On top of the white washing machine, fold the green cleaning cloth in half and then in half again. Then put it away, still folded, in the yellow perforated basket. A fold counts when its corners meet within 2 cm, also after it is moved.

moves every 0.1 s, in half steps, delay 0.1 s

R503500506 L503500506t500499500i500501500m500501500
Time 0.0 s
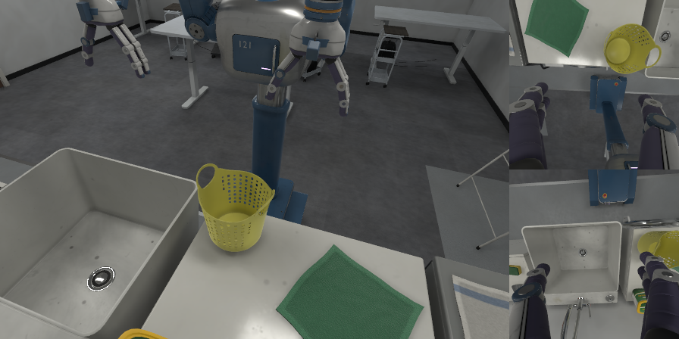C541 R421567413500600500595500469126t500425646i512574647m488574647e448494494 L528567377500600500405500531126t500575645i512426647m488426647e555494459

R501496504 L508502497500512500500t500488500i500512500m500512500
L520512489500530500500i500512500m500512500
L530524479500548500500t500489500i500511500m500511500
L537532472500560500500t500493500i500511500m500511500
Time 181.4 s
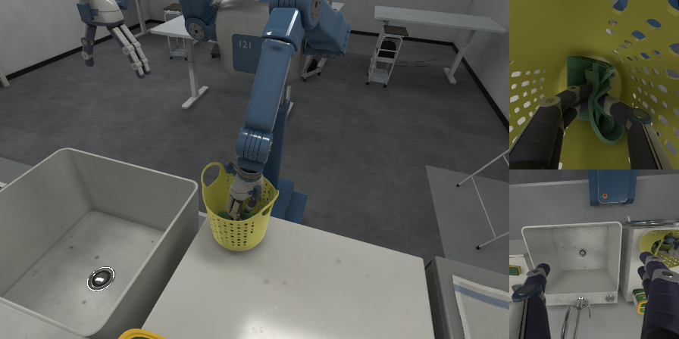C541 R421567413500600500595500469126t500425646i512574647m488574647e448494494 L497651373490599500575508566006t500513647i512490648m488490648e525532430

Li500508499m500509499
Lt500495498i500508499
Lt500491497i500506498m500507497
Lt500483494i500510495m500511494
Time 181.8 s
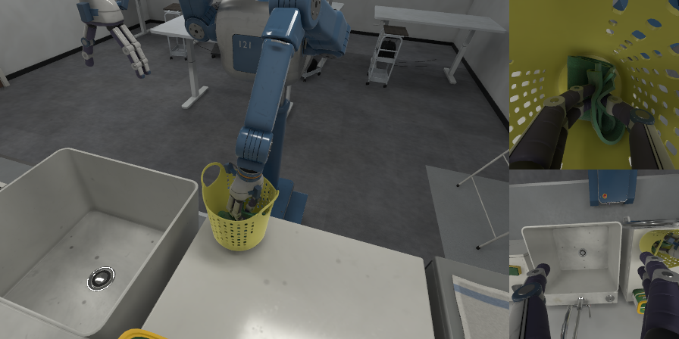C541 R421567413500600500595500469126t500425646i512574647m488574647e448494494 L497651373490599500575508566006t500517647i512494648m488494649e525532430

Lt500477490i500514492m500515492
Lt500477490i500515492m500516492
hold
hold
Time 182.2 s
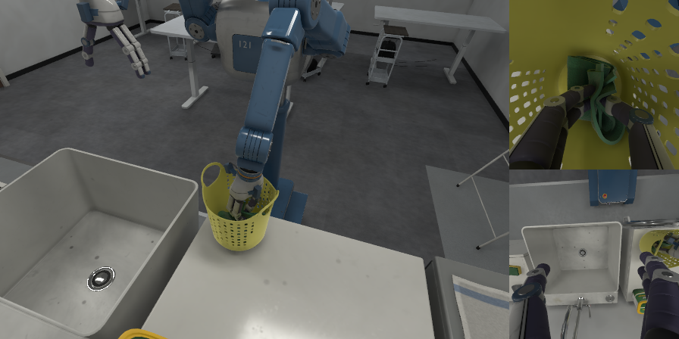C541 R421567413500600500595500469126t500425646i512574647m488574647e448494494 L497651373490599500575508566003t500515647i512494648m488495648e525532430

L500496506
L499484504
L497468503500500503500
L493452501500498506500
L492440500501496507500
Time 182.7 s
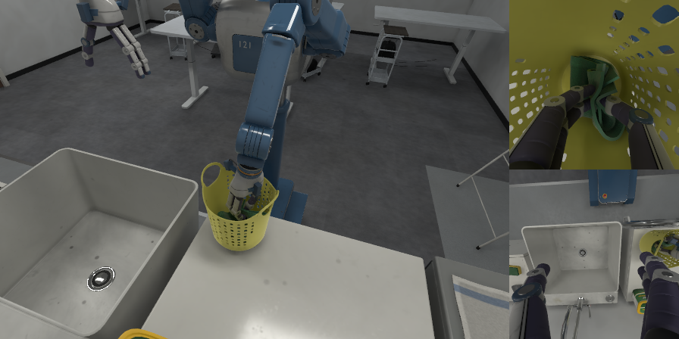C541 R421567412500600500595500469126t500425646i512574647m488574647e448494494 L496647372489599500574509566003t500515647i512494648m488495648e526530431

L490430499500494508500
L490424499499490510500
L490422499496482510500
L493418499496476510500
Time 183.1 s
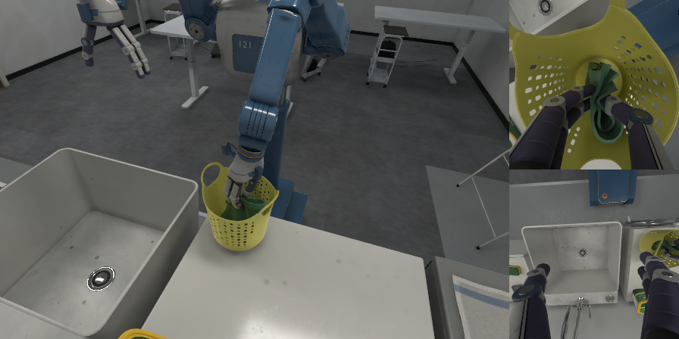C541 R421567412500600501595500469126t500425646i512574647m488574647e448494494 L494632371483599498569514571003t500514647i512494648m488495648e528523435

L492418497494472511500
L493420496493472510500
L493424490490476510500
L490424484487478510500
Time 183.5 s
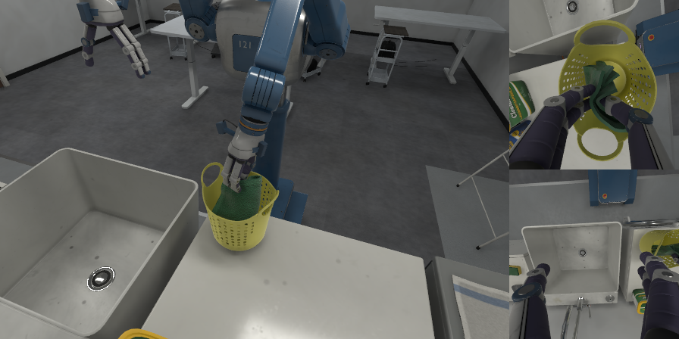C541 R421567413500600500595500469126t500425646i512574647m488574647e448494494 L493616369478597489553522582003t500514647i512494648m488494648e530513442

L486430477486478508500
L484436470486480508500
L482450465486486508500
L480464460486492506500
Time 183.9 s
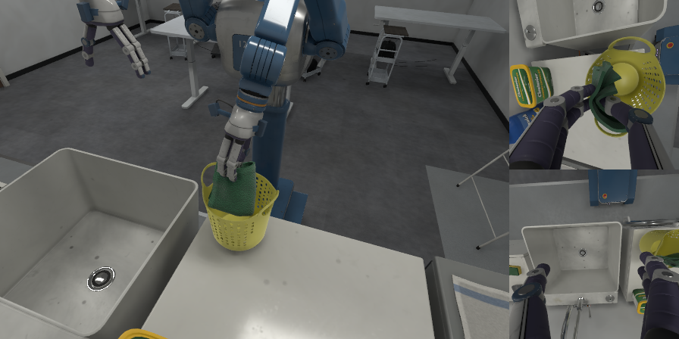C541 R421567413500600500595500469126t500425646i512574647m488574647e448494494 L490602362474594476539533586002t500514647i512494648m488494648e531508448

L480482460489496506500
L483494463490498504500
L486500469
L489502477496500501500
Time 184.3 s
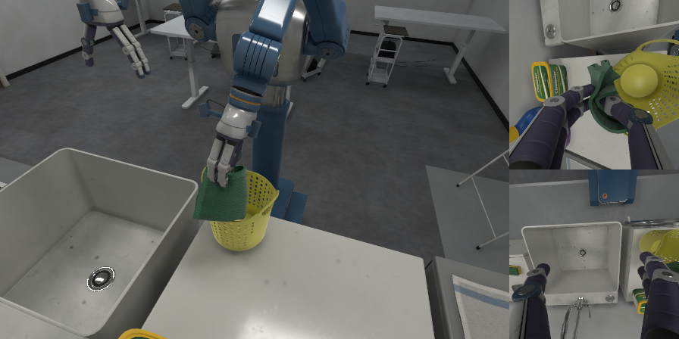C541 R421567412500600500595500469126t500425646i512574647m488574647e448494494 L486599352472591468535540585002t500514647i512494648m488494648e531510446

L494502492
hold
hold
L500498508
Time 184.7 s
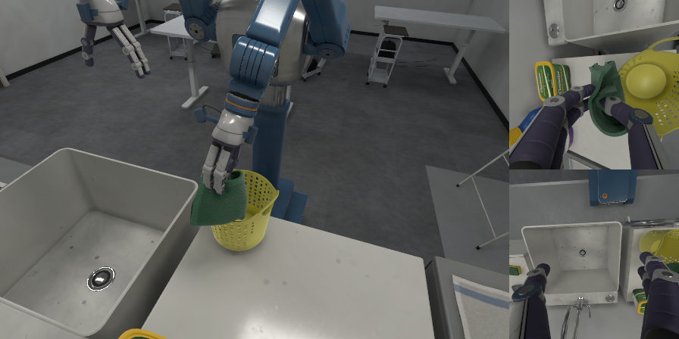C541 R421567412500600500595500469126t500425646i512574647m488574647e448494494 L485599350472590467535541584002t500514647i512494648m488494648e531512443

hold
hold
L500496506
L500486503
L499476499
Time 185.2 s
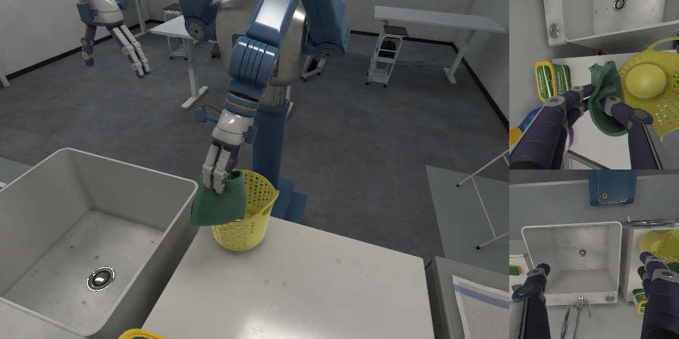C541 R421567412500600500595500469126t500425646i512574647m488574647e448494494 L485599350472590467535541584002t500514647i512494648m488494648e531512443

L496476490499500501500
L493484482497500503500
L492498477496500501500
L492510477494500503500
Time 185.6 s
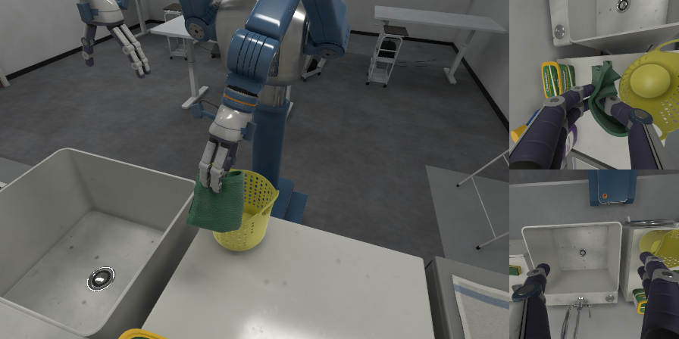C541 R421567413500600500595500469126t500425646i512574647m488574647e448494494 L484595346472590466534543584002t500514647i512494648m488494648e531513441

L496522487
L500530500496502504500
L501528510
L501522513496500501500
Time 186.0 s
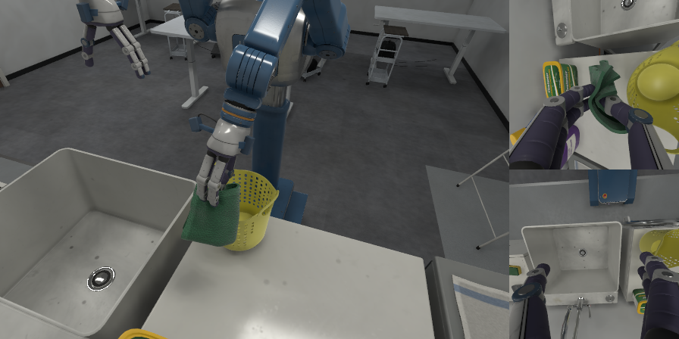C541 R421567412500600500595500469126t500425646i512574647m488574647e448494494 L483600342470589464534545583002t500513647i512494648m488494648e531517438

L503512511
L500504508
hold
hold
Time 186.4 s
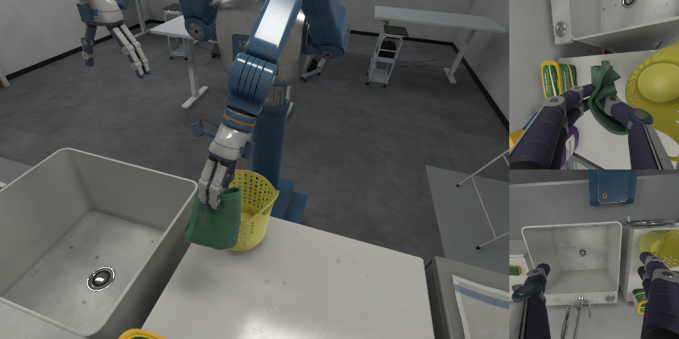C541 R421567413500600500595500469126t500425646i512574647m488574647e448494494 L483603343470588462534546582002t500513647i512494648m488494648e531517438

hold
hold
hold
hold
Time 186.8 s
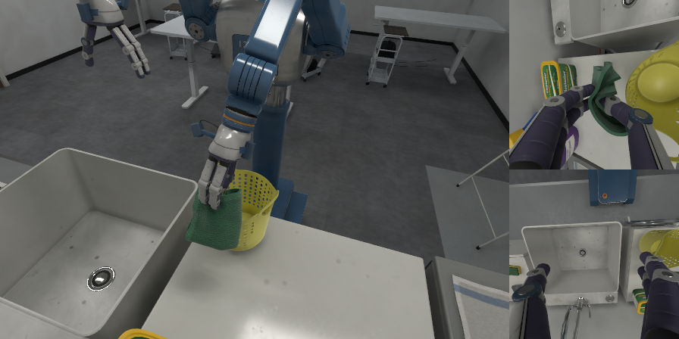C541 R421567413500600500595500469126t500425646i512574647m488574647e448494494 L483603343470588462534546582002t500513647i512494648m488494648e530517438

hold
hold
hold
hold
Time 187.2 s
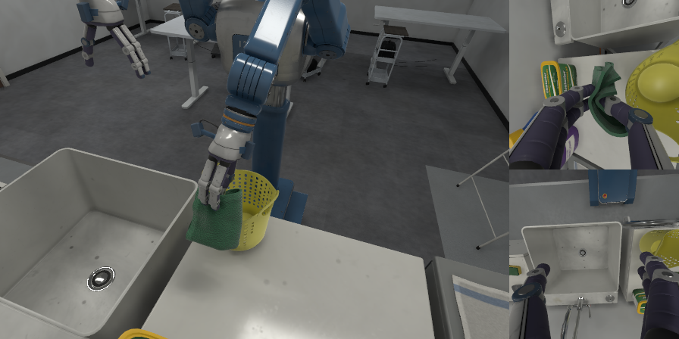C541 R421567412500600500595500469126t500425646i512574647m488574647e448494494 L483603343470588462534546582002t500513647i512494648m488494648e530517438

hold
hold
hold
hold
